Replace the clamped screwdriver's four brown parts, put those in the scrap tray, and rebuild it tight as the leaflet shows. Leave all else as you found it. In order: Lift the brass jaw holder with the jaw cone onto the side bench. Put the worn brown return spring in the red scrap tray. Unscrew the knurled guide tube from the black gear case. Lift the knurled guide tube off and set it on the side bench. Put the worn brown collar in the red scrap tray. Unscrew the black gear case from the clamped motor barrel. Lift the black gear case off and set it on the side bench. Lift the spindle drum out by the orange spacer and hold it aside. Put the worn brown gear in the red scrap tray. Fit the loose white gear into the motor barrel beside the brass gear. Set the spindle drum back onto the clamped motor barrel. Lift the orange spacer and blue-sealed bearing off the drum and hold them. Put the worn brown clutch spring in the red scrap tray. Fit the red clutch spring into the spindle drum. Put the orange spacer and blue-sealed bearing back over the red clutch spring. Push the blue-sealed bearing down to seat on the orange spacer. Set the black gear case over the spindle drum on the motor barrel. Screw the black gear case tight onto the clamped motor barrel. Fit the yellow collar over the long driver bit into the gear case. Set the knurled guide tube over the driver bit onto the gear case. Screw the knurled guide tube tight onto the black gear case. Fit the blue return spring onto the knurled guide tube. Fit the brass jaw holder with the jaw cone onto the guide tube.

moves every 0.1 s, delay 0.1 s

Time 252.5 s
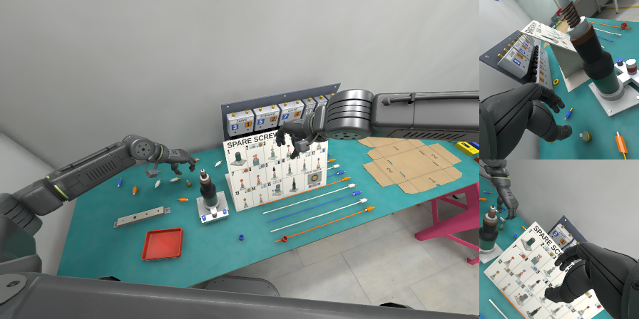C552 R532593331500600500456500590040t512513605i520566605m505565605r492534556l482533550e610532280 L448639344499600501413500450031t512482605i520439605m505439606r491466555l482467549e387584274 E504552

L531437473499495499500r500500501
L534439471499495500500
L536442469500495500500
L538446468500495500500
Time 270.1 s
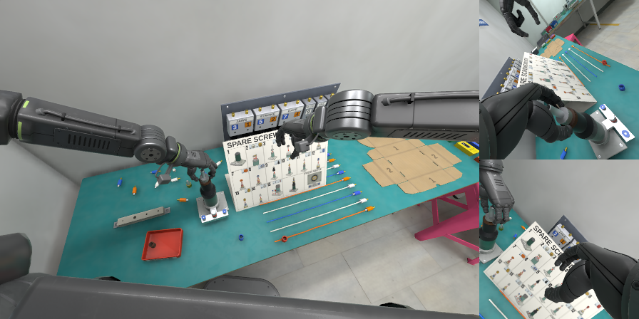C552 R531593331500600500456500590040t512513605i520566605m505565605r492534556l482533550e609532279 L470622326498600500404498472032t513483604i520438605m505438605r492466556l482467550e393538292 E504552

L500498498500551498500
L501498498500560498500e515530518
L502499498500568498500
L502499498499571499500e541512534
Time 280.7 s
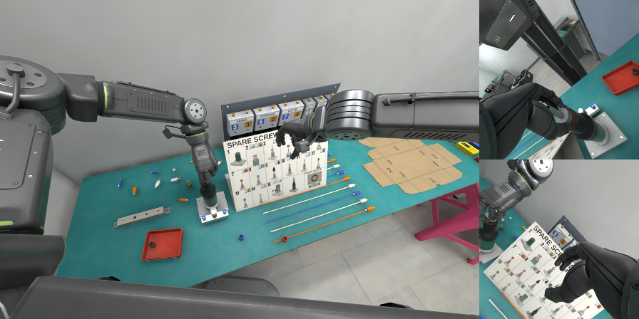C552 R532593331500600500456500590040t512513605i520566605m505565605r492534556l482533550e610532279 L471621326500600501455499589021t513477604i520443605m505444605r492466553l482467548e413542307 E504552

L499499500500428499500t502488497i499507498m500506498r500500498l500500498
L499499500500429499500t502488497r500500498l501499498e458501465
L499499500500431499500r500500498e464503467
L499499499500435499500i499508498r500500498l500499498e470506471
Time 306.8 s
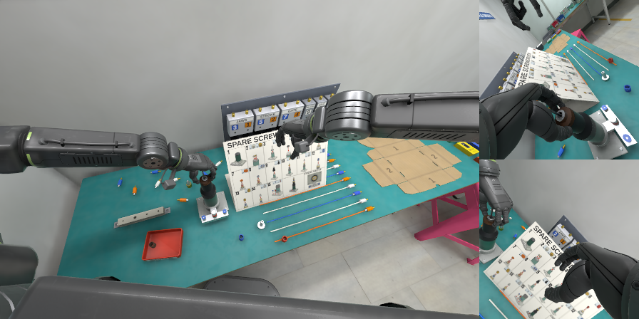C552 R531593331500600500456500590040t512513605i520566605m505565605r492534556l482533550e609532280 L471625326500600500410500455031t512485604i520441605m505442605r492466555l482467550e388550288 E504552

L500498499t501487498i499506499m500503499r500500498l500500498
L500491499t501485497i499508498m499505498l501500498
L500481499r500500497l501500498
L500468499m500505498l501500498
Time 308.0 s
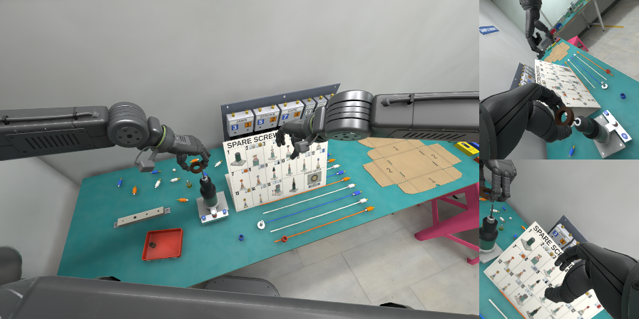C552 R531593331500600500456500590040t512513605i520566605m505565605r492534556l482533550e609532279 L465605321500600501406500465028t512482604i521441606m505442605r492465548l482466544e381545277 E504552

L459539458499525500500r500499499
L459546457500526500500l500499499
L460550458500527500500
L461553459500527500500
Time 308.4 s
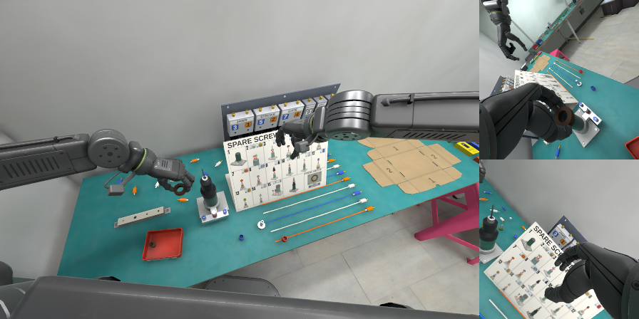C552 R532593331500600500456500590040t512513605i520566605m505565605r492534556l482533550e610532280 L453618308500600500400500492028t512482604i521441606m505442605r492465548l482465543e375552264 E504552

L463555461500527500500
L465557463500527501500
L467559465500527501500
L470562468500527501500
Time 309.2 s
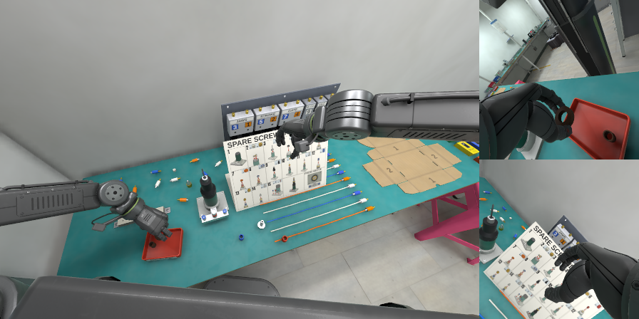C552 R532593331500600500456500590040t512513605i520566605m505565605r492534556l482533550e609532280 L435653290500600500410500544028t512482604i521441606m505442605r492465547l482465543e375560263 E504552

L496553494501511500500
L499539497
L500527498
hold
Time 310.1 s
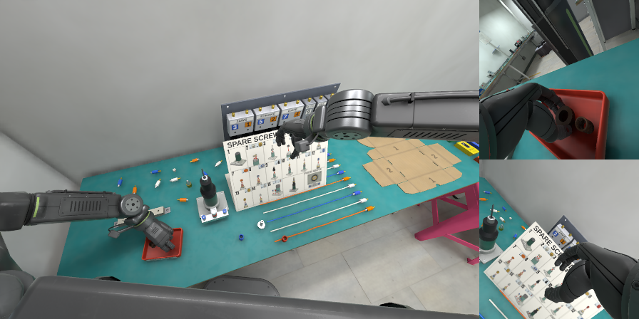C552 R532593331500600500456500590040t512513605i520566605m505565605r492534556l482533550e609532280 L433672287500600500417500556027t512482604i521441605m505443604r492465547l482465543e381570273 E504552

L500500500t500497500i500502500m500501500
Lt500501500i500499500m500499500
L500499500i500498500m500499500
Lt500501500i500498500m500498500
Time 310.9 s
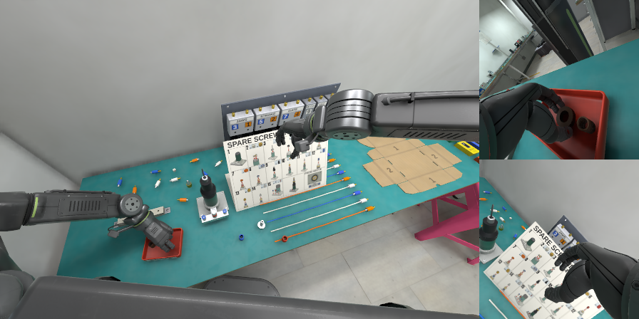C552 R532593331500600500456500590040t512513605i520566605m505565605r492534556l482533550e609532280 L433670287500600500417500555039t512487604i521435605m505437605r492465548l482466543e380568271 E504552

L507441506497498502500r500501505
L514434513496497503500m500498501e492476491
L520432519495496503500r500500504l501501503e496479498
L526433525494495503500l501501503e502481510
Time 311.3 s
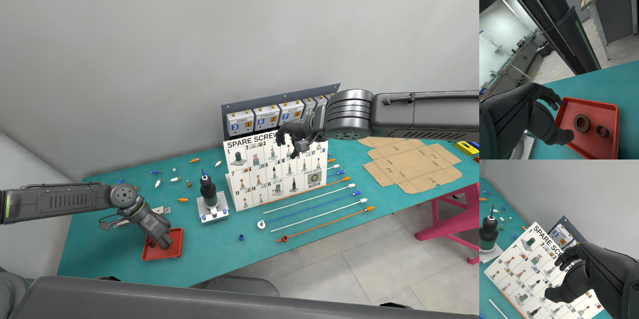C552 R532593331500600500456500590040t512513605i520566605m505565605r492534556l482533550e610532280 L435653290498600498416500554045t512490604i520432605m505432605r492466554l482466547e377561268 E504552

L530435529494495503500
L534438533494495503500
L537441535494496503500
L539443537494496503500
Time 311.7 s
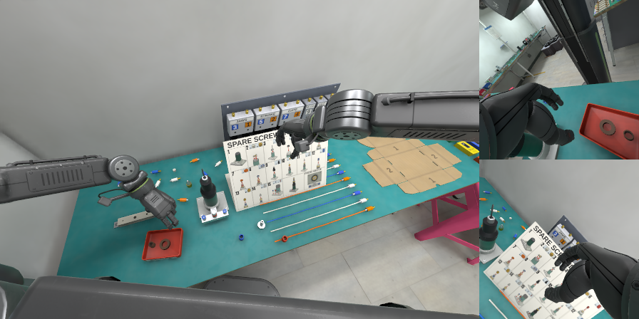C552 R532593331500600500456500590040t512513605i520566605m505565605r492534556l482533550e609532280 L444633299495600491413500549046t512490604i520432605m505431606r492466555l482467550e379556274 E504552

L541445539494495503500e526483544
L543448540494495503500e533481546
L544452541494495503500
L543458541495496502500
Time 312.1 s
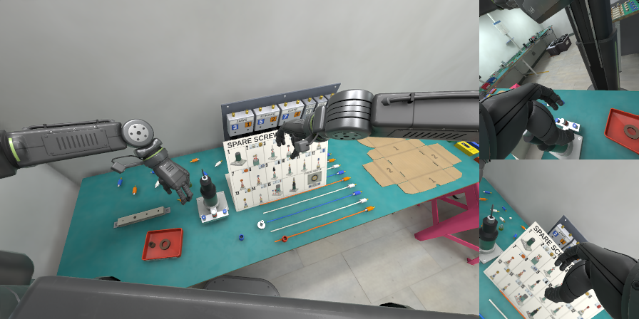C552 R532593331500600500456500590040t512513605i520566605m505565605r492534556l482533550e609532279 L456616311492598485411500545046t512490604i520432605m505431606r492466555l482467550e388551288 E504552

L541465539495496502500
L534481532
L525498523497497501500
L515520513e521508517
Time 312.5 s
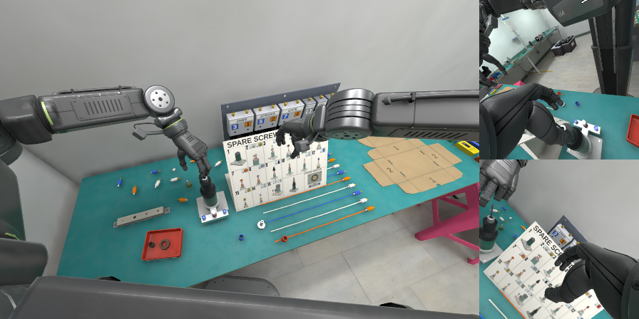C552 R531593331500600500456500590040t512513605i520566605m505565605r492534556l482533550e609532279 L468606323490597479409500541046t512490604i520432605m505431606r492466555l482467550e399548298 E504552

L507537506
L502547501
L500549500
L500543499
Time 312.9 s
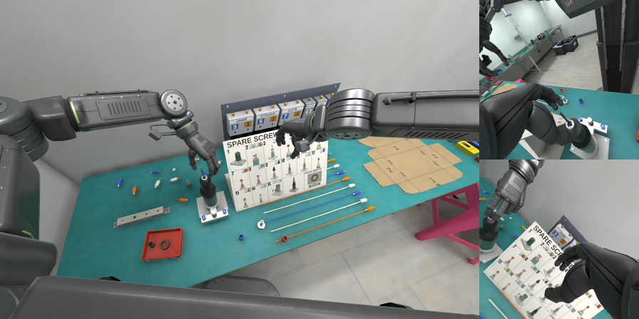C552 R531593331500600500456500590040t512513605i520566605m505565605r492534556l482533550e609532279 L471617326490597477408500540046t512490604i520432605m505431606r492466555l482467550e402554301 E504552

L500534499501504500500
L501521498501524500500e524509514
L503511497501547500500e546492526
L504504497501565500500e567474534
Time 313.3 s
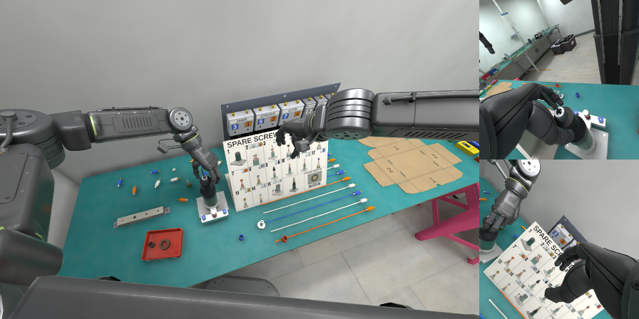C552 R532593331500600500456500590040t512513605i520566605m505565605r492534556l482533550e610532279 L471628326488597479414500551046t512490604i520432605m505431606r492466555l482467550e409558305 E504552

L504500497501574500500e584454533
L503498497500577500500e593444525
L500497497501578501500e591447515
L498496497501578501500e578456505
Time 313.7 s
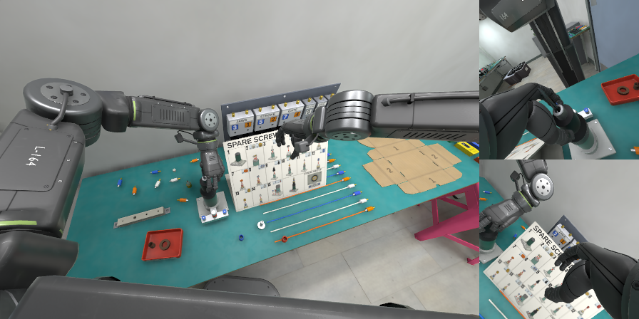C553 R531593331500600500456500590040t512513605i520566605m505565605r492534556l482533550e609532279 L472629325479597492464500593046t512490604i520432605m505431606r492466555l482467550e427548313 E504552

L496496497501579502500e561465498
L496497497500579502500e546473495
L496498497500575502500e534475493
L498498497500555501500
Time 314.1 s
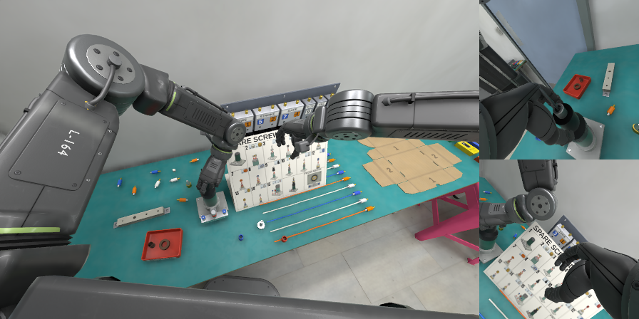C552 R531593331500600500456500590040t512513605i520566605m505565605r492534556l482533550e609532279 L471629325481597514555499584046t512490604i520432605m505431606r492466555l482467550e450533313 E504552

L499498498500533501500
hold
hold
hold
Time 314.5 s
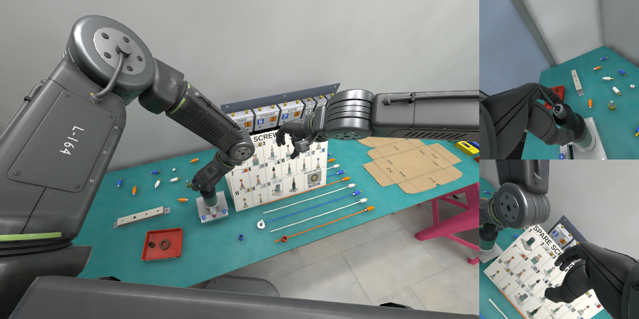C552 R531593331500600500456500590040t512513605i520566605m505565605r492534556l482533550e609532279 L471628325486597520582500557046t512490604i520432605m505431606r492466555l482467550e453530312 E504552

hold
L498500498500498500500t501497500i500503500m500503500
L497500498500496500500t501495500i500505500m500505500
L497500499500494500500t500495500i500505500m500506500
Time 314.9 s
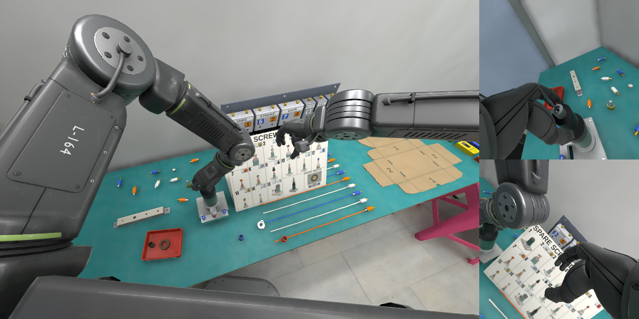C552 R531593331500600500456500590040t512513605i520566605m505565605r492534556l482533550e609532279 L471628325486597520582500558041t513487604i520435605m505434606r492466555l482467550e453531312 E504552

L498500499500493500500t500496500i500505500m500506500
L499499499500492499500t500496500i500505500m500506500
L500499499500491499500t500496500i500501500m500501500
L500499500500486500500t500495499i499503499m500504498
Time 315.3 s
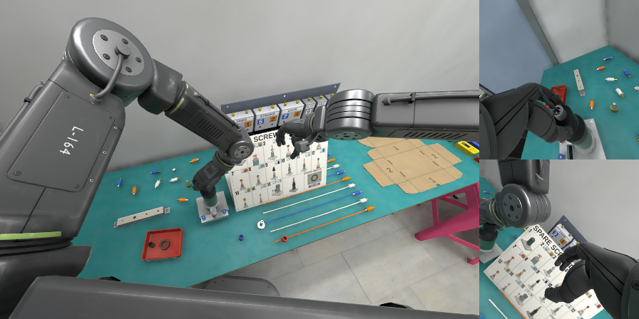C552 R531593331500600500456500590040t512513605i520566605m505565605r492534556l482533550e609532279 L471628325485597518577500564033t512484605i520438606m505439606r492466555l482467550e452531313 E504552

L500500500500480500500t502480495i499510498m500511496r500500498l500500499
L500500500500469500500t504468488i498518495m499518493l500500498e493510503
L501499500500459500500t506465485i498519494m499520492r500500497
L501499501500451500500t508464485i497520494m499521491l501500498
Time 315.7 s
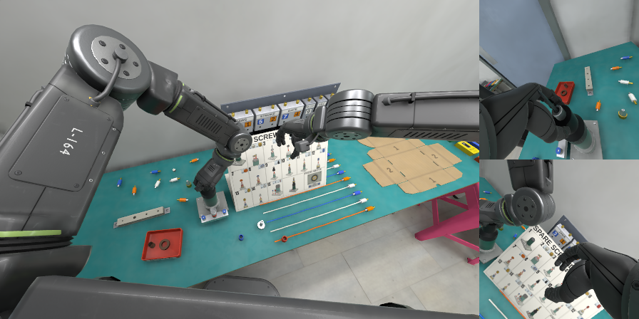C553 R531593331500600500456500590040t512513605i520566605m505565605r492534556l482533550e609532279 L470628325480597514556500583028t507481603i521440605m505439605r492466553l482467548e449534313 E504552

L501499500500450500500t512465486m499522491r499500498l501499498
L502499500500462500500t516466486m498523490r499500498
Lt521466486m498524490r500500498l500500498
Lt525466486m498524489r500500498l500500498
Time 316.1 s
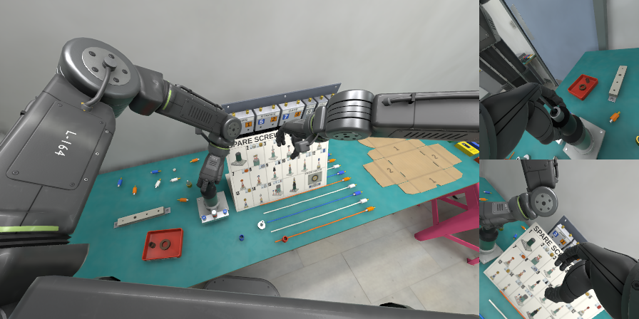C553 R532593331500600500456500590040t512513605i520566605m505565605r492534556l482533550e610532279 L471628326476597505519500598024t497478601i522443605m506438606r491466551l483466546e445537314 E504552

Lt528467486r500500498
hold
Lt527466485i495517494r500499498l500499499
L504499498500497499500t527463483i495519493m500526488
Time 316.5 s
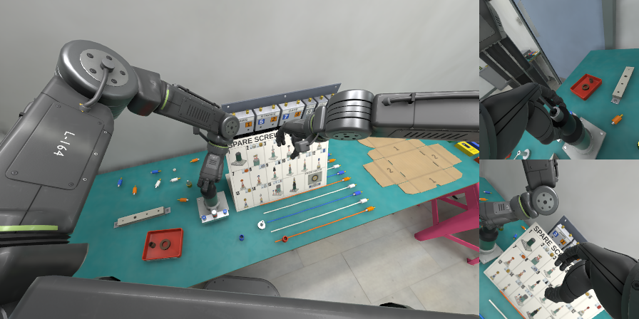C553 R532593331500600500456500590040t512513605i520566605m505565605r492534556l482533550e610532279 L470628326476597504515500599025t498478602i522443605m504438606r492466549l482466544e443538314 E504552

L504499498500495499500t527462481i495520492l500499499
L504499498500494499500i495521491m500526487r500499499
L504500498500492500500t526461480
L504499498500492500500m497528486
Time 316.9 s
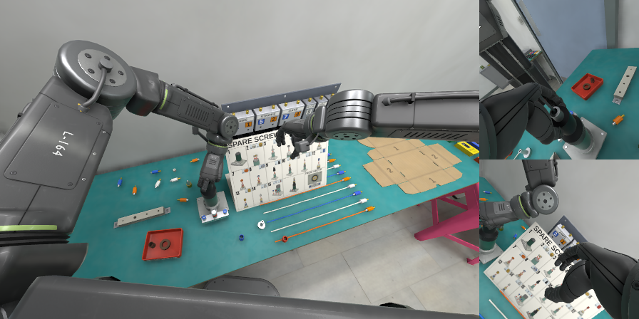C552 R532593331500600500456500590040t512513605i520566605m505565605r492534556l482533550e610532279 L470628326476597503512500599025t499478602i522443605m512439606r492464547l482465543e442538314 E504552

L504499499500490500500t526461480i495522491m493529485
L504499499500489500500
L504499499500484500500i495522490m497528486e489510501
L504499499500477500500m500526487e484510500
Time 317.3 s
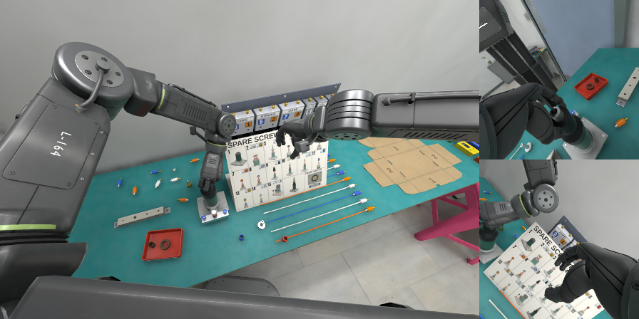C552 R532593331500600500456500590040t512513605i520566605m505565605r492534556l482533550e610532279 L470628326476597501502500600025t499478602i523444605m505439606r492464547l482465543e441539314 E504552

L504499500500466500500e471515498
L503499501500456500500e460518495
L502499501500449500500i492522490m503523490e451523492
L498499501499449500500t516459478m505515493
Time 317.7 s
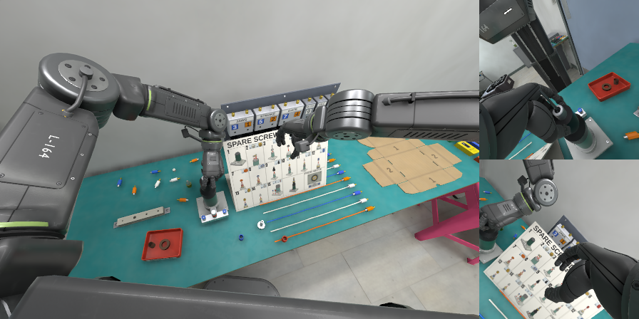C553 R531593331499600500456500590040t512513605i520566605m505565605r492534556l482533550e609532279 L471628326477597492464500593026t518482604i520440605m499447603r492464547l482465543e429544313 E504552

L495498500500462500500t509458478m505510496
L495498498500477500500t502460479i501525491m505508496e477507493
Lt498461480e489506497
Lt493461481i502524493m504513494
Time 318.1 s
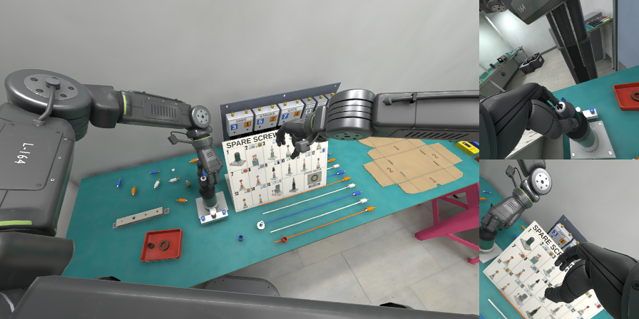C553 R531593330499600500456500590040t512513605i520566605m505565605r492534556l482533550e609532278 L471628326483597484435501576024t526480604i516438605m501448603r492464547l482465543e419547309 E504552

hold
hold
L495499495500478502500t499463482i499523493m503514493e477512491
L495499496500456502500t502470488i498519495m503512495e453519478
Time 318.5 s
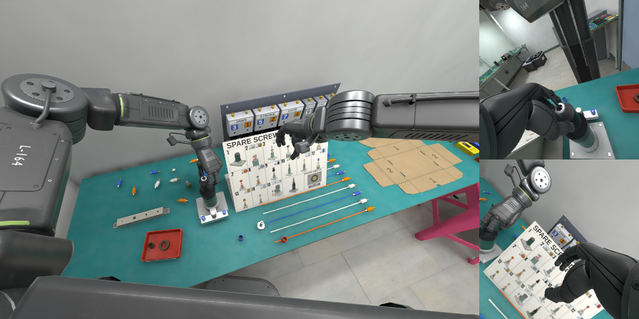C553 R531593330499600500456500590040t512513605i520566605m505565605r492534556l482533550e609532278 L471628326484597484431501573027t517481605i521438606m501444605r492464547l482465543e417548309 E504552

L494499497499437501500t504474491i497516496m503510496
L493499497499429501500t508477492i496513496m503509496
L493499497499426500500t509479493i497512497m503508497e445500460
L494499496499426500500t507482494i497512497m503508497e453492461
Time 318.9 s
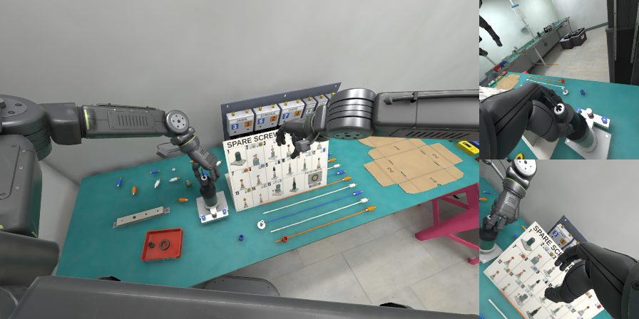C553 R531592331500600500456500590040t512513605i520566605m505565605r492534556l482533550e609531278 L471628326495597477402499521028t516481604i521438606m502443605r492464547l482465543e404551301 E504552

L496499495500435499500t505484496m502507498e464490467
L498499494500445499500t504485496i497512497e478486478
L499499494499454498500t503486497i497512498m502506498e489487487
L501499493499459498500t503487497i497511498e487500486
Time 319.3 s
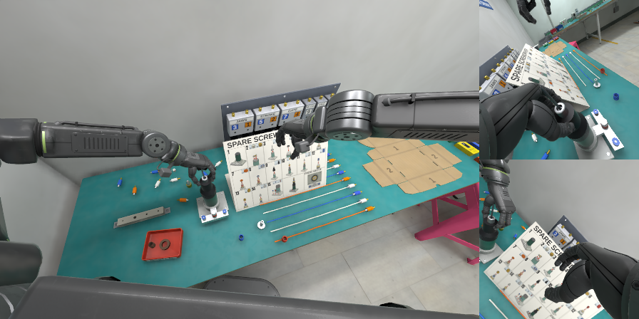C552 R531593331500600500456500590040t512513605i520566605m505565605r492534556l482533550e609532279 L469629327511597480415499448029t519481604i521437605m503443604r492464547l482465543e390548290 E504552

Re499501501 L502499494499462498500t502487497e485519483
Re499501501 L502499494499460499500e484532481
L501499494500450500500e490538485
L501499494501438500500e500540495
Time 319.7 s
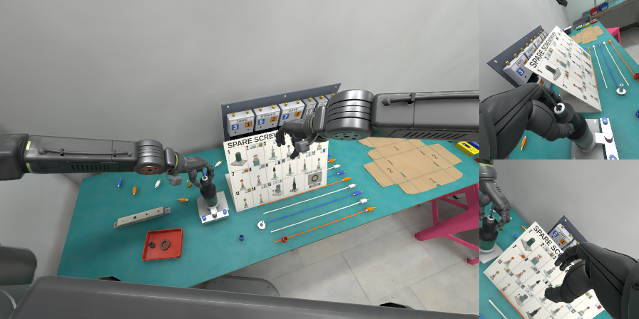C553 R532593331500600500456500590040t512513605i520566605m505565605r492534556l482533550e610532279 L470628326519597485444498417029t516481605i521437605m503441604r492464547l482465543e386554284 E504552

L502499495501429499500i497510498e513535511
L503498496502427498500e528531527
L505498496502437498500m501507499e538510541
L508499496501449498500e557467558
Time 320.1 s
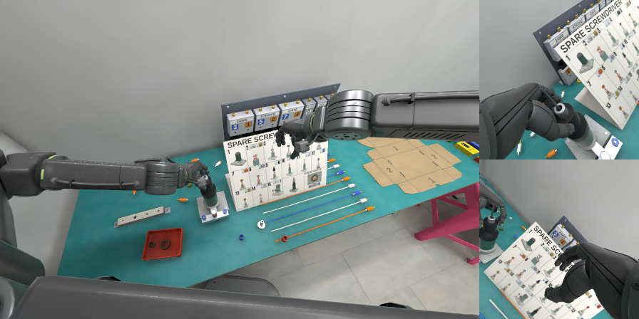C552 R532593331500600500456500590040t512513605i520566605m505565605r492534556l482533550e610532280 L470628326524597502515499401029t517482605i521438605m503442604r492464547l482465543e391564290 E504552

Re499501501 L506499498501458499500e575432563
L504499499501463500500t498487497i499509499m503506499e583421556
L501498501501473502500e568439536
hold
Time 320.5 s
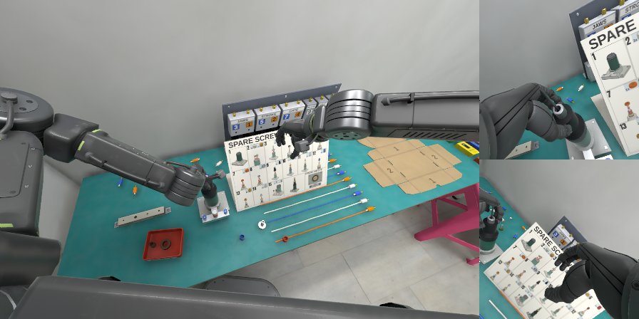C552 R532593331500600500456500590040t512513605i520566605m505565605r492534556l482533550e610532279 L471628325522597512554499416030t510481604i521438606m504440605r492464547l482465543e413545307 E504552

L500498501501493502500t505488497
hold
Lt508487497m501508497
hold
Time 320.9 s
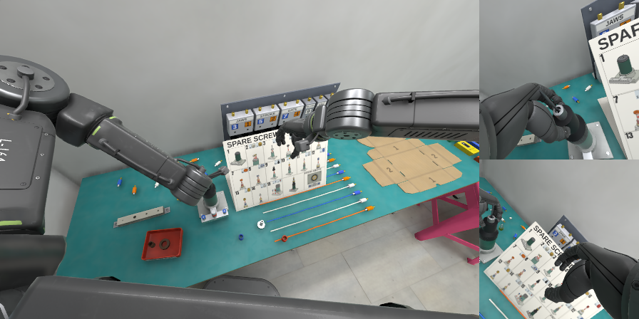C552 R532593331500600500456500590040t512513605i520566605m505565605r492534556l482533550e610532280 L470628325519597514559500419030t510483604i521440606m505441605r492464547l482465543e417541309 E504552

L501499499500500500500
Lt507485497i498506498m500506498
hold
hold
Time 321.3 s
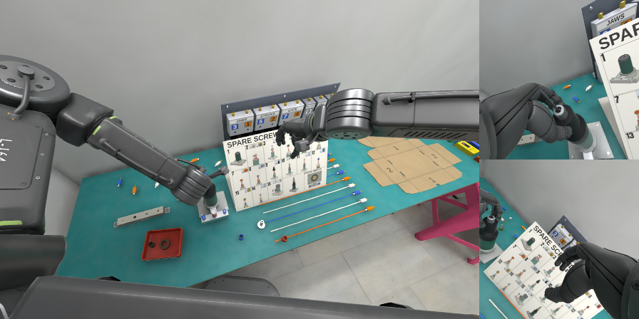C552 R531593331500600500456500590040t512513605i520566605m505565605r492534556l482533550e609532280 L470628325519597514559500420030t512483604i521439605m504442605r492464547l482465543e417541309 E504552

L501499500501503500500t506487498i498506499m501505499
L501499501501507500500t502494499i499503499m500502499
L501498501501512500500t499500500i501500500m500499500
L501499502500518500500t499501500i500499500e480500491
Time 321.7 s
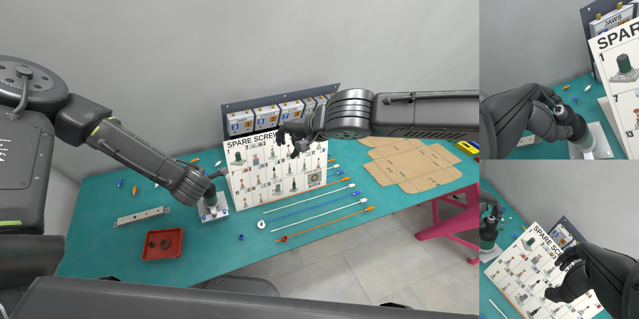C552 R532593331500600500456500590040t512513605i520566605m505565605r492534556l482533550e609532280 L470628325520597513555500417031t513484604i521439605m503442605r492464547l482465543e415540308 E504552

L501499502500536499500t499501500i500498500m501497500e453512475
L501499502500556499500t500502500i500497500m501497500e429523456
L500499502500571500500t501504500i500496500m500495500e420528443
L499499502501578500500t501506500i499494500m501491500r500500501l500501501e437521447
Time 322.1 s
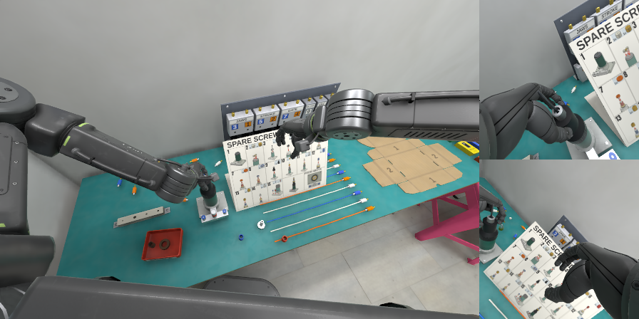C552 R531593331500600500456500590040t512513605i520566605m505565605r492534556l482533550e609532279 L470628325524597500510497401037t512487604i522436605m504438605r492464547l482465543e398545298 E504552

L498498502502577499500t501504500i499496500m501490500r500502505l500502505e461504463
L501497502502572497500t500501500m501495500r500501504l500501504e493479490
L502494503503556496500i499499500m501500500e514465508
L503494506504540496500r500500502l500500501e521468515
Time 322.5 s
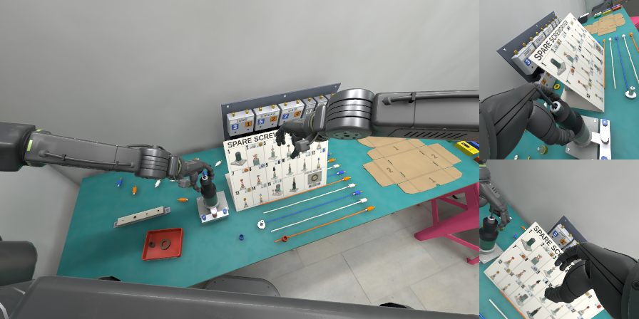C552 R532593331500600500456500590040t512513605i520566605m505565605r492534556l482533550e610532280 L470629325516597482437496423047t512490604i520431605m505430605r492465551l482467547e392543291 E504552

L502494507504528497500l500500501e513484510
L501497505503523498500r500500502l500500501e500509502
L501498501501524499500r500500502l501500501e491528496
L501499499500536500500l501500501
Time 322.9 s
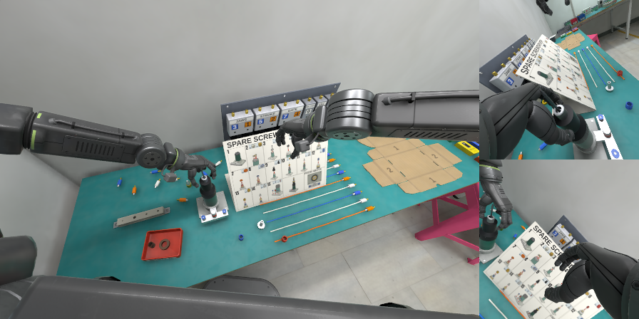C552 R531593331500600500456500590040t512513605i520566605m505565605r492534556l482533550e609532279 L470628327513597480417499443046t512490604i520431605m505431605r492466554l482467548e393542292 E504552

L502499498500551500500l500500501
L503498498499565499500r500500501l500500501e521536521
L505497498499574498500
L506497497499579497500e551516539
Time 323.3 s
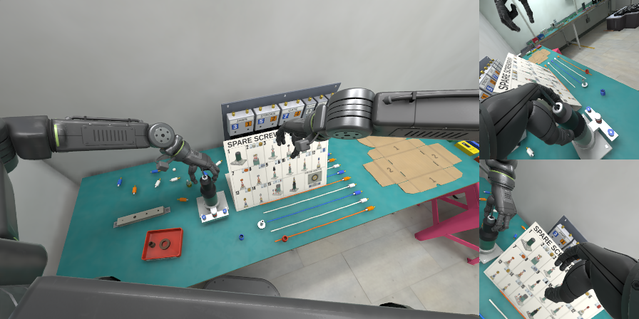C552 R532593331500600500456500590040t512513605i520566605m505565605r492534556l482533550e610532279 L470628327498597476400498500046t512490604i520431605m505431605r492466555l482467549e397553297 E504552

L506497497499581498500e560508540
L505498496499581499500e570494540
Re499499501 L505498495500581500500e582472538
L503498496500582500500e594451531
